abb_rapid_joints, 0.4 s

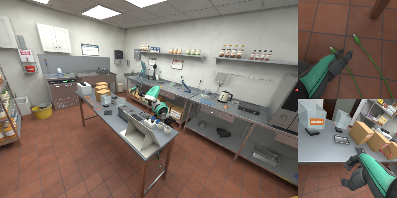R joints 126 71 -36 116 -88 116 -126, 468 -300 994, 3 14 -99, 98 -18 0, 31, tips 15 24 124, 24 70 125, 6 70 125, -10 40 66, -21 39 60. L joints 34 29 -96 44 -15 -27 -96, 249 327 87, 68 -11 -73, 61 -46 64, 41, tips 66 -89 86, 33 -140 101, 6 -151 105, -22 -141 102, -48 -120 87. Torso joints 17. Base. Camera 985 1456 1679, -40 -83 -38, -91 39 9
T_ROB_R: MoveAbsJ [126.2,71.3,-36.2,115.9,-87.8,115.6,-126.2], vmax, fine, tool0;
T_ROB_R: g_MoveTo 31.1;
T_ROB_R: Set_thumb [14.6,23.7,124.4];
T_ROB_R: Set_index [23.9,69.9,125.3];
T_ROB_R: Set_middle [6.1,69.9,125.4];
T_ROB_R: Set_ring [-9.6,40.5,65.7];
T_ROB_R: Set_little [-21.3,38.9,59.7];
T_ROB_L: MoveAbsJ [34.4,29.5,-96.0,44.1,-14.9,-27.2,-96.1], vmax, fine, tool0;
T_ROB_L: g_MoveTo 40.9;
T_ROB_L: Set_thumb [66.1,-89.5,85.9];
T_ROB_L: Set_index [33.3,-139.9,100.6];
T_ROB_L: Set_middle [5.7,-150.8,104.8];
T_ROB_L: Set_ring [-22.2,-140.8,102.2];
T_ROB_L: Set_little [-48.3,-120.1,86.9];
Set_torso [16.6];
Set_base [0.0,0.0,0.0];

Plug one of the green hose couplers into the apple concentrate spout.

T_ROB_R: g_MoveTo 31.3;
T_ROB_R: Set_index [24.0,69.4,125.3];
T_ROB_R: Set_middle [6.1,70.1,125.5];
T_ROB_R: Set_little [-21.1,38.9,59.8];
T_ROB_L: MoveAbsJ [33.5,25.6,-94.9,36.8,-18.3,-24.0,-92.5], vmax, fine, tool0;
T_ROB_L: g_MoveTo 42.9;
T_ROB_L: Set_thumb [68.6,-87.7,86.5];
T_ROB_L: Set_index [33.1,-140.6,99.9];
T_ROB_L: Set_middle [5.7,-150.8,104.9];
T_ROB_L: Set_ring [-22.1,-142.9,100.2];
T_ROB_L: Set_little [-47.8,-119.0,86.9];
Set_base [-0.1,0.1,0.0];
